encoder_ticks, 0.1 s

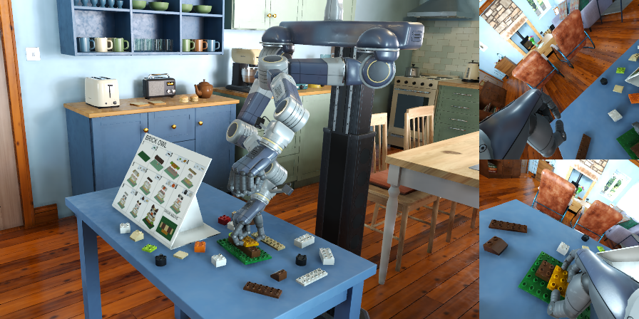R joints 1 27 -78 68 -13 -61 93, 442 86 24, 6 18 -98, 99 -10 4, 25, tips 17 20 108, 16 75 106, 6 45 63, -10 43 56, -22 42 51. L joints -42 85 105 93 -47 -61 -76, 562 200 241, 0 0 -100, -99 17 0, 0, tips 17 -38 106, 18 -57 108, 6 -43 74, -10 -41 66, -21 -39 59. Torso joints 665. Base. Camera 1239 975 641, -62 -73 -28, -77 64 3
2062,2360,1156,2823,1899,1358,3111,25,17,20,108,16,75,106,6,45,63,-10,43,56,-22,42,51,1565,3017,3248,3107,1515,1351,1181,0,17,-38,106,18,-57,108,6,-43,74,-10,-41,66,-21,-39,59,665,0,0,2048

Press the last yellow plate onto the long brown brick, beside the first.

2062,2359,1155,2822,1895,1360,3114,24,17,19,108,16,76,106,6,45,63,-10,44,56,-21,42,51,1565,3017,3248,3106,1515,1352,1182,0,18,-38,107,18,-56,108,6,-44,74,-10,-41,65,-21,-39,59,665,0,0,2048
